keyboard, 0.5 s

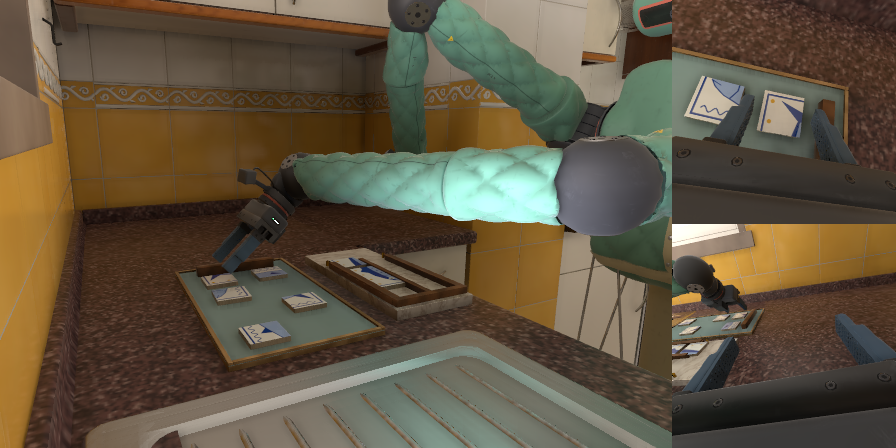R 42 149 1187, -85 1 -52, -52 -7 85, 110. L -199 228 794, -65 69 -33, -46 0 89, 66. Camera 1189, 0 20 98, 100 0 0

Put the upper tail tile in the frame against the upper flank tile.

L> a17 f19 s7
